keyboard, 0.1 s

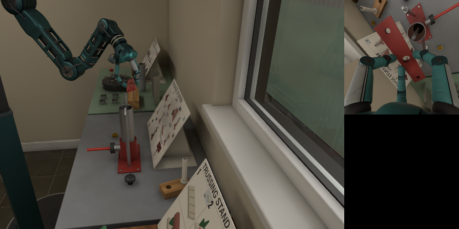R -155 405 1106, 28 96 -8, -56 24 79, 36, tips 0 -22 149, 32 18 153, -18 10 151. Base. Camera 766, 0 45 89, 100 -1 0

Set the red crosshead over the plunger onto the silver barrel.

> a6 f2 s9 i1 j4 x15
